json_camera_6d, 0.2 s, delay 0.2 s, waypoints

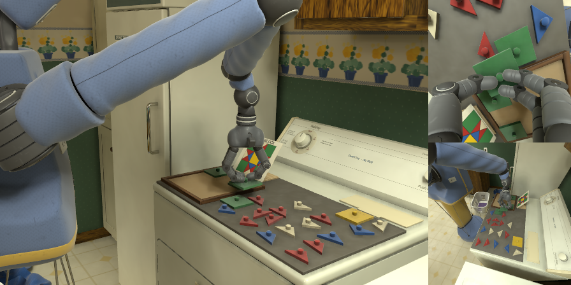R 96 116 1376, 0 97 26, -99 3 -10, 4, tips 0 -15 159, 15 14 160, -15 9 159. Base. Camera 523, 1 -97 -25
{"arm": {"position": [0.096, 0.116, 1.376], "rotation": [0.102, 0.257, -0.961, -0.995, 0.027, -0.099], "gripper": 0.004, "thumb": [0.000, -0.015, 0.159], "index": [0.015, 0.014, 0.160], "middle": [-0.015, 0.009, 0.159]}, "base": [0.000, 0.000, 0.000]}

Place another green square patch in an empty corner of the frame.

{"arm": {"position": [0.006, 0.116, 1.376], "rotation": [0.141, 0.257, -0.956, -0.990, 0.028, -0.139], "gripper": 0.001, "thumb": [0.000, -0.012, 0.158], "index": [0.015, 0.011, 0.158], "middle": [-0.015, 0.008, 0.159]}, "base": [0.000, 0.000, 0.000]}
